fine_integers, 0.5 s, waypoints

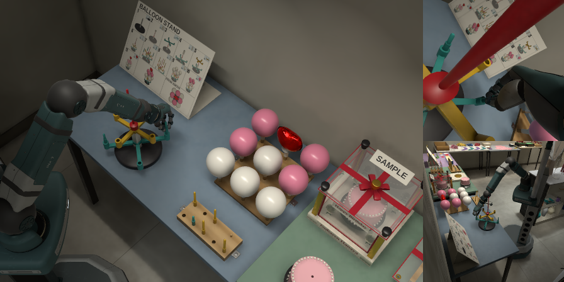R 421 481 118, 13 -8 -99, 43 90 -2, 0, tips 15 38 124, 21 49 125, 4 56 125. Base. Camera 574 -633 1597, 1 58 -82, 100 -1 1
42064,48098,11759,6602,29200,-807,0,1528,3826,12378,2071,4908,12465,365,5574,12540,0,0,0

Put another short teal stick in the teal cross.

42064,48071,9789,6626,29200,-865,0,1515,5340,11807,2013,4360,12234,461,4583,12060,-4,0,1
